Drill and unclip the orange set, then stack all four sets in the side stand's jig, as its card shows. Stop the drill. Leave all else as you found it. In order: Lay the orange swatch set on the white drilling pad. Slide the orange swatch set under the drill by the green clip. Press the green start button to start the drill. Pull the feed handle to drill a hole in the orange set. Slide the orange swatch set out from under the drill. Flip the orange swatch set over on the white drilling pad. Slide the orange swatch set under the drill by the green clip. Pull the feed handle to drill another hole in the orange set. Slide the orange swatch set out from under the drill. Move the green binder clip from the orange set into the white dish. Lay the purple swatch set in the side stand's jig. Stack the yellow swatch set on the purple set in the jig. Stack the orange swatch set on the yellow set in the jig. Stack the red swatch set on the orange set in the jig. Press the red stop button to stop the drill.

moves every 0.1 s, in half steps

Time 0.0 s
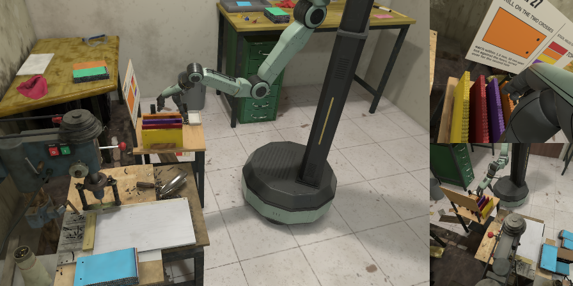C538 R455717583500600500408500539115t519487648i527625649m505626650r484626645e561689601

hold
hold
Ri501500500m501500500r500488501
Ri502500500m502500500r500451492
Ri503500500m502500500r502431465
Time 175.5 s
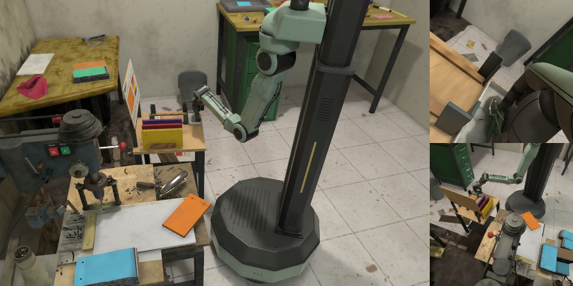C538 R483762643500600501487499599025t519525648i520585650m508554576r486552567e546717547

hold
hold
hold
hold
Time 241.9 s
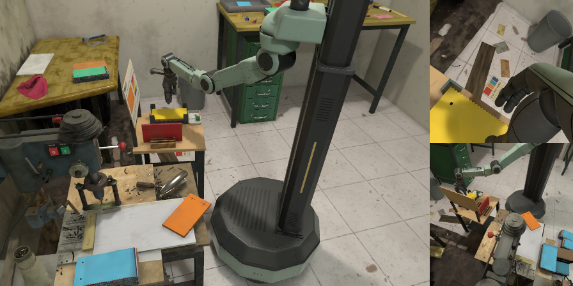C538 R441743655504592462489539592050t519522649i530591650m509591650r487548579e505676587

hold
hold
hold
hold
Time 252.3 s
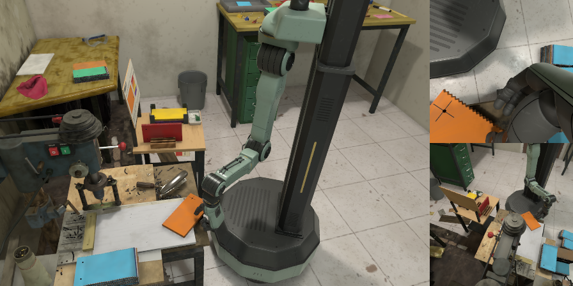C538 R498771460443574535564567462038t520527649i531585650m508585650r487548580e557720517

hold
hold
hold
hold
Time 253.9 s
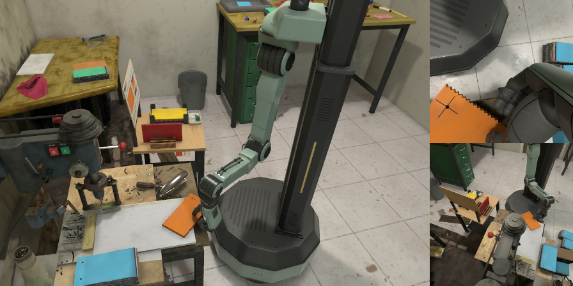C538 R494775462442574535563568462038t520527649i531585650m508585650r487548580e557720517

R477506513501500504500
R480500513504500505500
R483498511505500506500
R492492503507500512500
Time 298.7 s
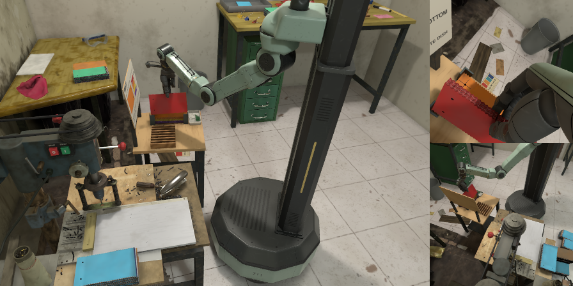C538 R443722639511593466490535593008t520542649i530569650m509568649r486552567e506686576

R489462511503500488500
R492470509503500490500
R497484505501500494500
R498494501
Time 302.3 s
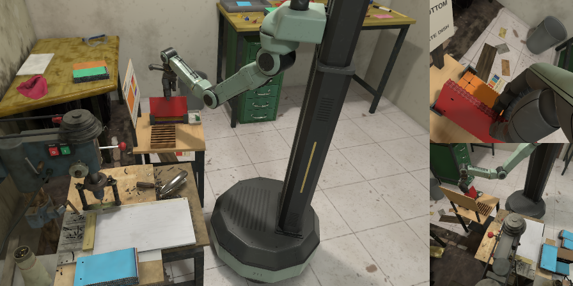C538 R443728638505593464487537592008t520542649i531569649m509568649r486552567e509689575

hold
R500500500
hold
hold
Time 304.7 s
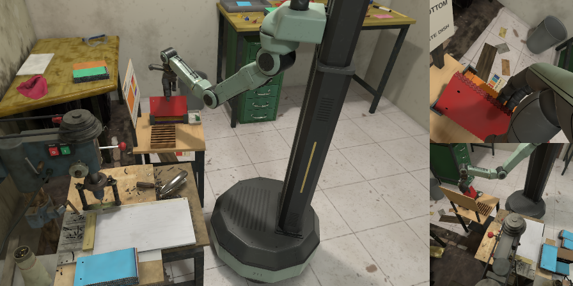C538 R443729638505593464487537592052t520521649i531592650m508592650r487549578e509689575

Rt500489500i500511500m500511500r500499503
Rm500507500
hold
hold
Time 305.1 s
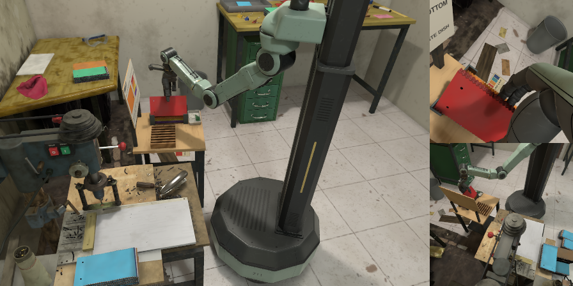C538 R443729638505593464487537592070t520512649i531601650m508601650r487548580e509689575

R500500500
R498504504
R498510514506502501500
R496512521511504501500
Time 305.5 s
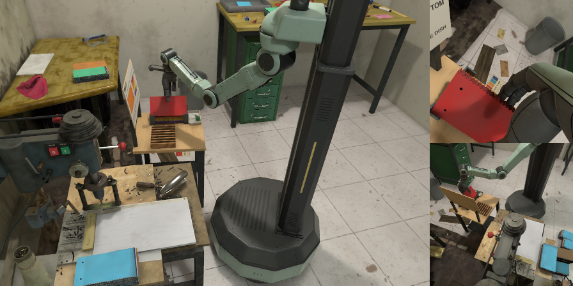C538 R443730640504594466488534593070t520511649i531601650m508601650r487548580e509689575

R496512518511502501500
R497512515508502501500
R498518517506502501500
R497524515
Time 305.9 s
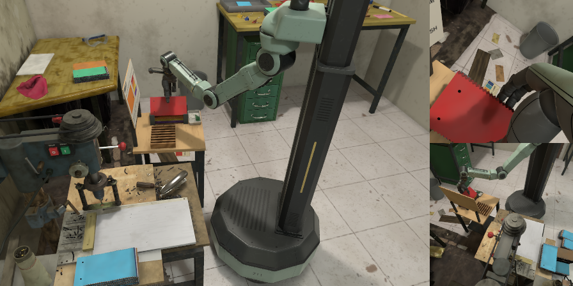C538 R442734644504596471489529595071t520511649i531601650m508601650r487548580e509690575

R499528511
R500530510
R499532508
R498532507
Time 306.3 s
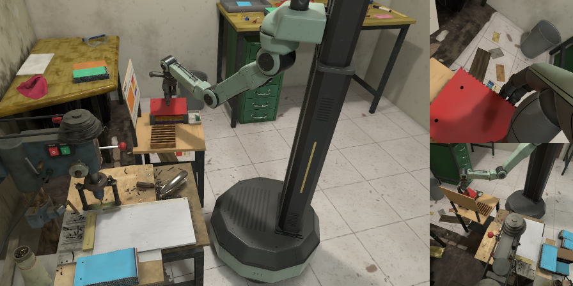C538 R442741646504596471489529595071t520511649i531602650m508601650r487548580e509689576

R498530504i500499500
R500528503i500498501
R501528502
R500526503
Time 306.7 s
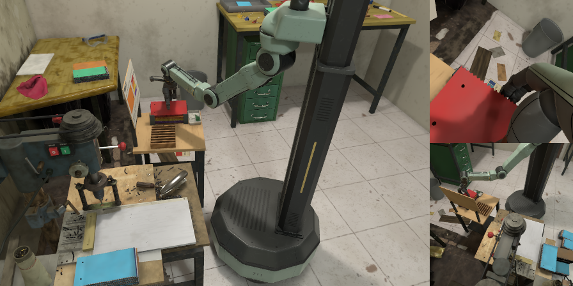C538 R442747647504596471489529595071t520511649i531601650m508601650r487548580e510689576

R499518508
R499508511
R499508511
R499504511i500500499m500503501
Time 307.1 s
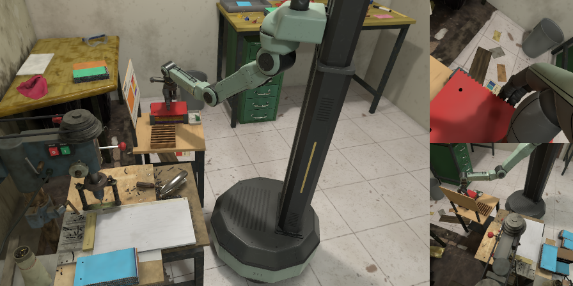C538 R442749650504596471489529595070t520511649i531600651m508600649r487548580e509688578

R499494511m500503501
R497486510i500501500
Ri500501500
hold
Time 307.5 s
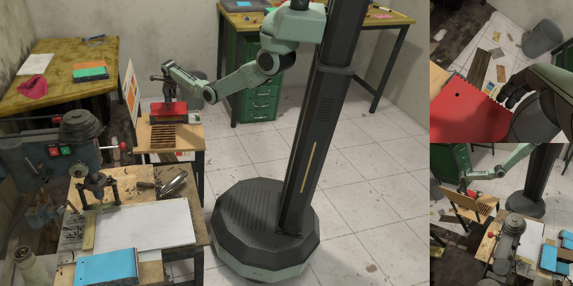C538 R441748651504596471489529595071t520511649i531601650m508601650r487548580e508686579

hold
hold
hold
hold
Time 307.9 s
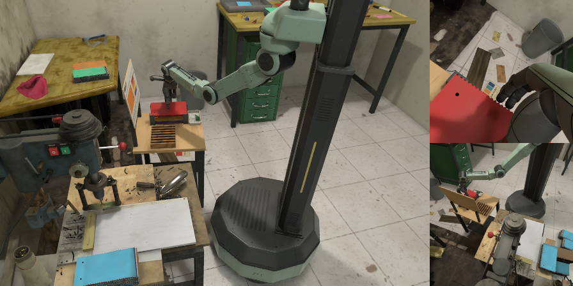C538 R441748651504596471489529595071t520511649i531601650m508601650r487548580e508686579

hold
hold
hold
hold
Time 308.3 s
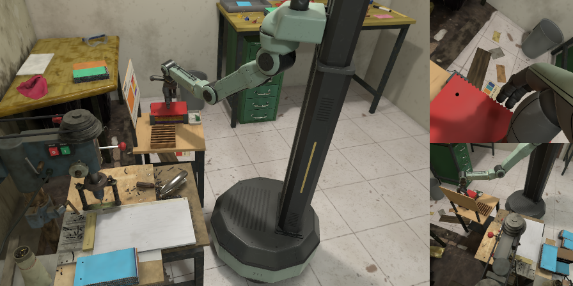C538 R441748651504596471489529595071t520511649i531601650m508601650r487548580e508686579

hold
hold
hold
hold
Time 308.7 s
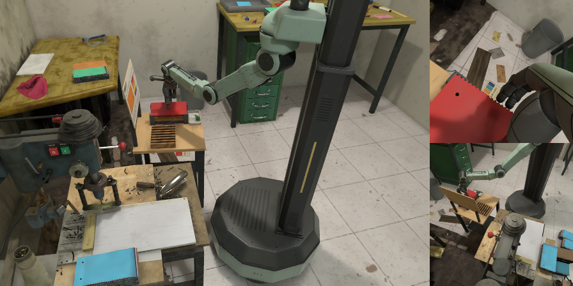C538 R441748651504596471489529595071t520511649i531601650m508601650r487548580e508686579

hold
hold
hold
hold
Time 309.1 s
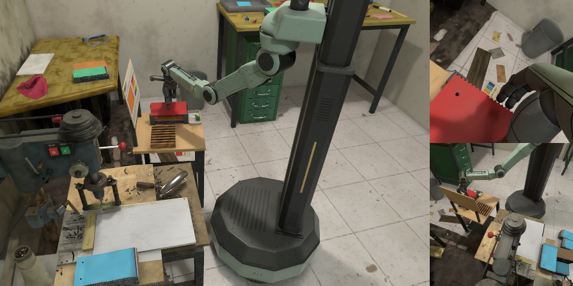C538 R441748651504596471489529595071t520511649i531601650m508601650r487548580e508686579

hold
hold
hold
hold
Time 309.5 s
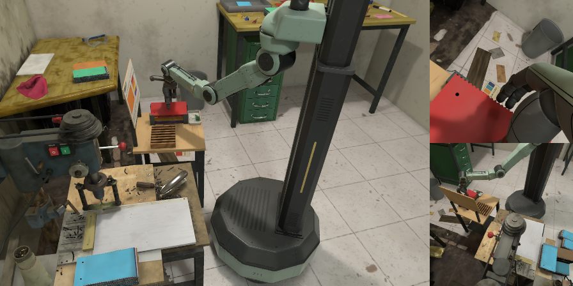C538 R441748651504596471489529595071t520511649i531601650m508601650r487548580e508686579

hold
hold
hold
hold
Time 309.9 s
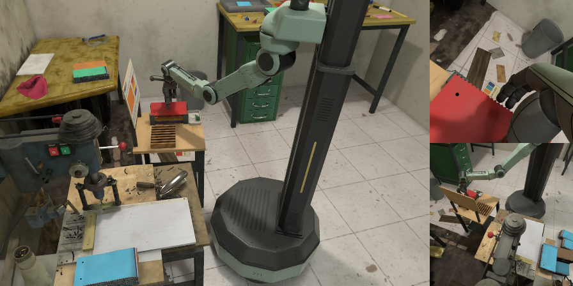C538 R441748651504596471489529595071t520511649i531601650m508601650r487548580e508686579

hold
hold
hold
hold
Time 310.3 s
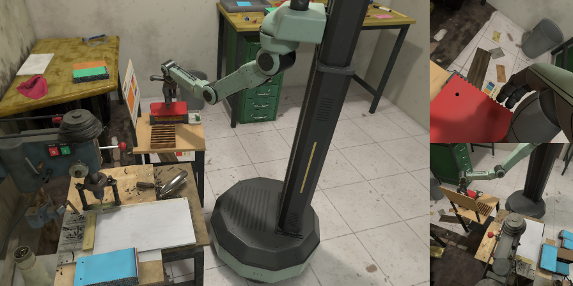C538 R441748651504596471489529595071t520511649i531601650m508601650r487548580e508686579

hold
hold
hold
hold
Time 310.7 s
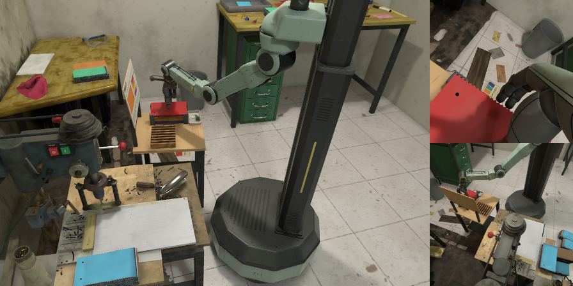C538 R441748651504596471489529595071t520511649i531601650m508601650r487548580e508686579

hold
hold
hold
hold
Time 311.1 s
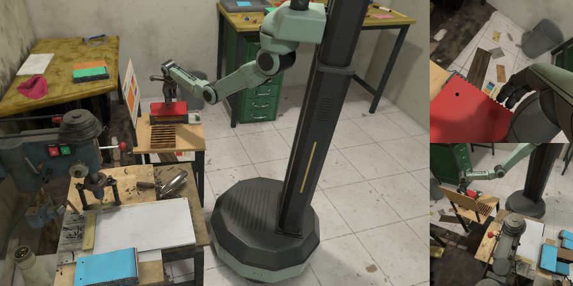C538 R441748651504596471489529595071t520511649i531601650m508601650r487548580e508686579

hold
hold
hold
R504494492
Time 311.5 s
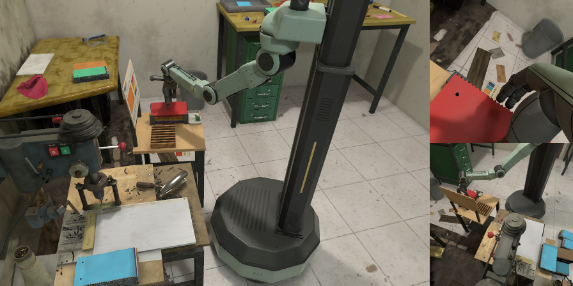C538 R441748651504596471489529595071t520511649i531601650m508601650r487548580e508686579

R505490483
R500494484
R499500488
R499508493
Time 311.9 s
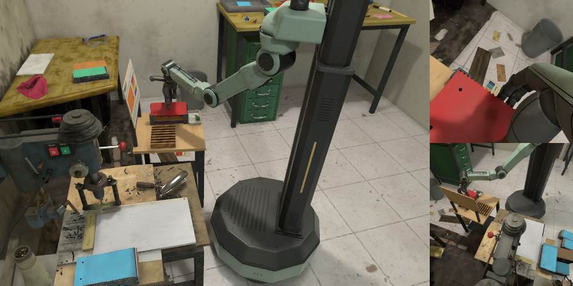C538 R442747648503596471489529595072t520511649i531602650m508602650r487548580e510689577

R499510498
R498510501m500498499
R498508504i500498500
R499506508
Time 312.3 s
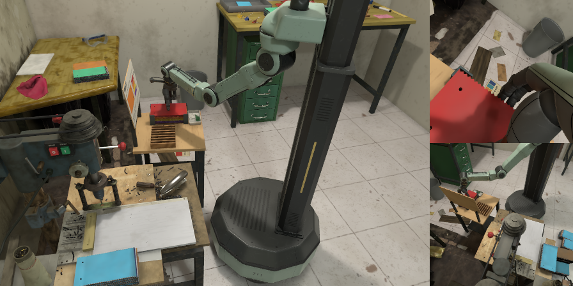C538 R441749649504596471489529595071t520511649i531601650m508601649r487548580e509688577

R499502511m500499500
R499494511
R499488511m500500501
R501490507
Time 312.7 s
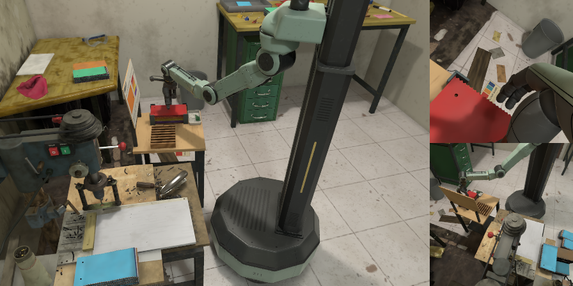C538 R441748651504596471489529595070t520511649i531600650m508600650r487548580e508686579

hold
R500500500
hold
hold
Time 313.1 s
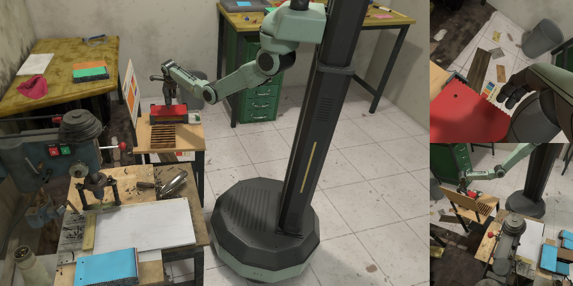C538 R441748651504596471489529595070t520511649i531600650m508600650r487548580e508686579

hold
hold
hold
hold
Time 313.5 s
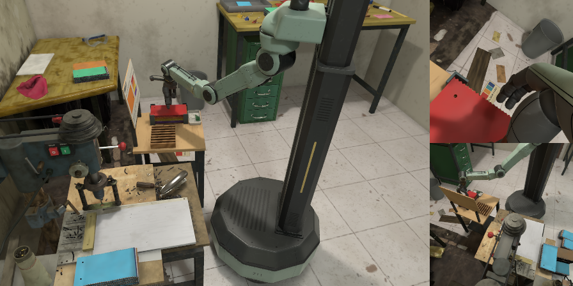C538 R441748651504596471489529595070t520511649i531600650m508600650r487548580e508686579

hold
hold
hold
hold
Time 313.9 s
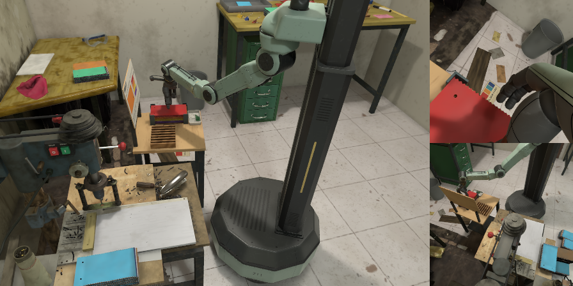C538 R441748651504596471489529595070t520511649i531600650m508600650r487548580e508686579

hold
hold
hold
hold
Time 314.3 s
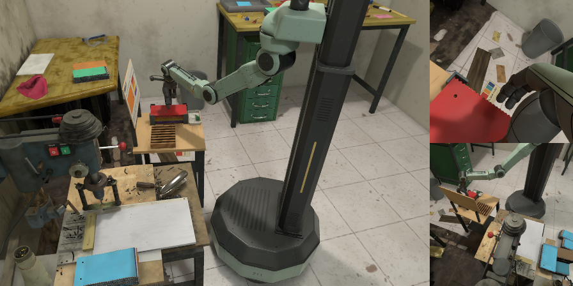C538 R441748651504596471489529595070t520511649i531600650m508600650r487548580e508686579

hold
hold
hold
hold
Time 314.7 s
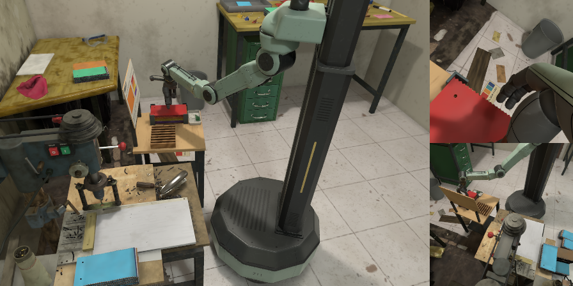C538 R441748651504596471489529595070t520511649i531600650m508600650r487548580e508686579

hold
hold
hold
hold
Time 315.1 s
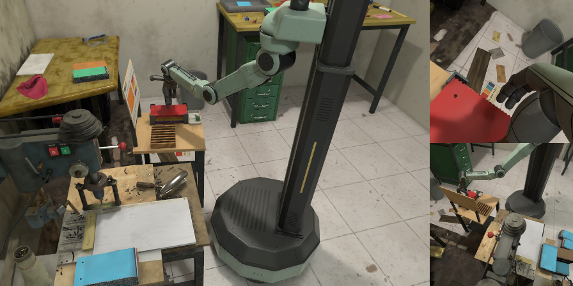C538 R441748651504596471489529595070t520511649i531600650m508600650r487548580e508686579

hold
hold
hold
hold
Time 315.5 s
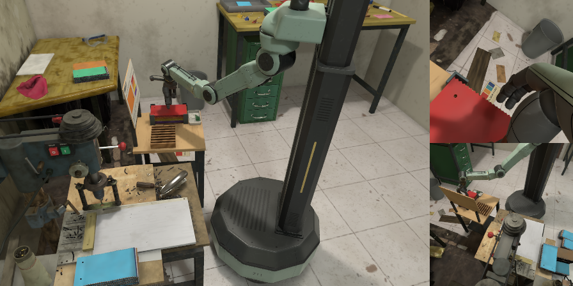C538 R441748651504596471489529595070t520511649i531600650m508600650r487548580e508686579

hold
hold
hold
hold
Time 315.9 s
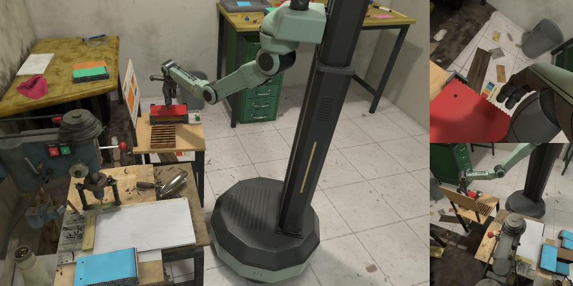C538 R441748651504596471489529595070t520511649i531600650m508600650r487548580e508686579

hold
hold
hold
hold
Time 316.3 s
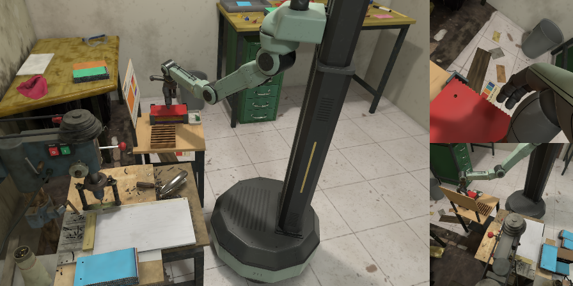C538 R441748651504596471489529595070t520511649i531600650m508600650r487548580e508686579

hold
hold
hold
hold
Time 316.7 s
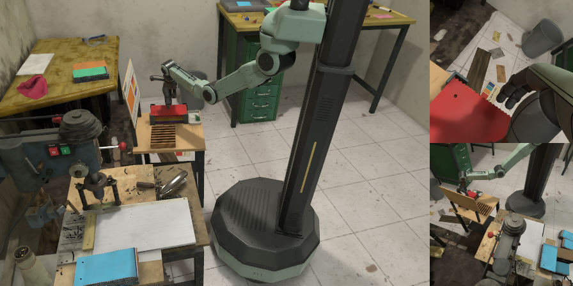C538 R441748651504596471489529595070t520511649i531600650m508600650r487548580e508686579

hold
hold
hold
hold
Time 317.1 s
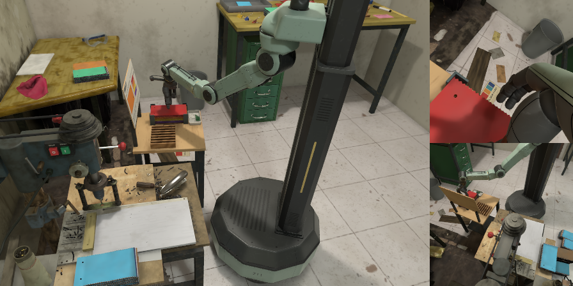C538 R441748651504596471489529595070t520511649i531600650m508600650r487548580e508686579

hold
hold
hold
hold
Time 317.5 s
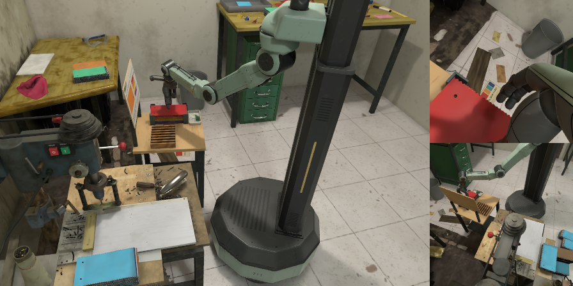C538 R441748651504596471489529595070t520511649i531600650m508600650r487548580e508686579

hold
hold
hold
hold
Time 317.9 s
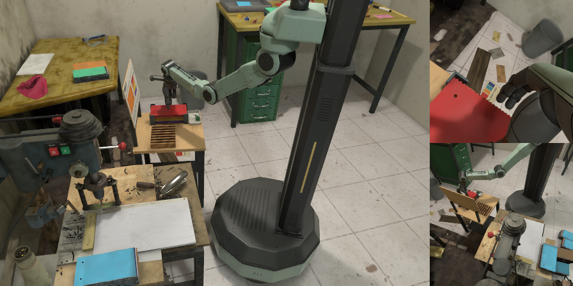C538 R441748651504596471489529595070t520511649i531600650m508600650r487548580e508686579

hold
R500474500t500504500i500496500m500496499
R499444496t500507500i500493500m500493499
R494426479504492502500t500510500i500490500m500491500
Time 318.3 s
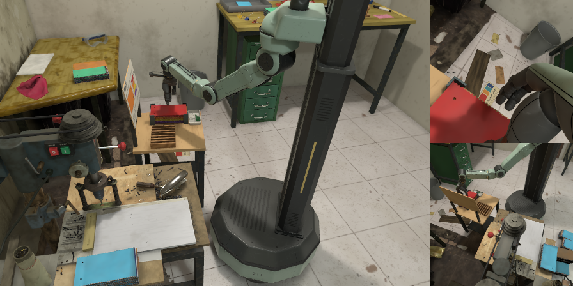C538 R441740650503596472488528595060t520516649i531595650m508595649r487548580e508686579

R489422460508486504500t500511500i500490500m500490500
R484424441511482504500t500510500i500489500m500489500
R481430426514478505500t500509500i500490500m500489500
R478434416517474505500t500509500i500489500m500489500
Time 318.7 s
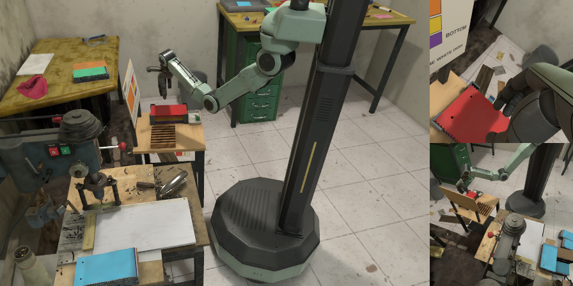C538 R437723637503598483473517595034t520528649i531581650m508581650r487548580e510693570

R477430409519472505500t500510500i500489500m500489500
R476426404521470507500t500510500i500493500m500495500
R476424402519470508500t499510500i500495500m500495500
R476424402519470508500t499503500i500497500m500496500
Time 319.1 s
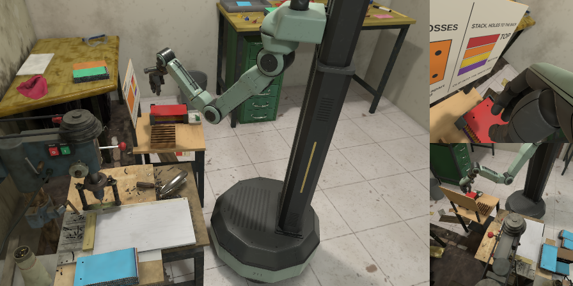C538 R431707617499600499452500588012t519541649i531572650m508572650r487548580e510699558

R476426402521470507500t500501500i500499500m500499500
R476426402521470507500t501504499i499497499m500498499r500500499
R476426402519470508500t500501500i500499500m500499500r500500499
R475428400519470508500t500501500m500499500r500501500
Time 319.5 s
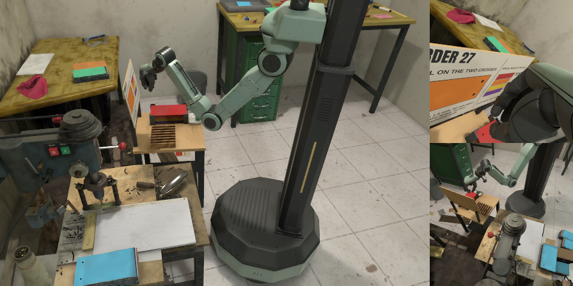C538 R426690596491598515434483573008t520542648i531569650m508570650r487548579e509702548

R474428398521470507500t500505498i500498499m500498499r500500499
R472430400519470505500t500501500i499500500m500500501r500500501
R470434399521470504500i500501500m500500501
R467438399521470504500
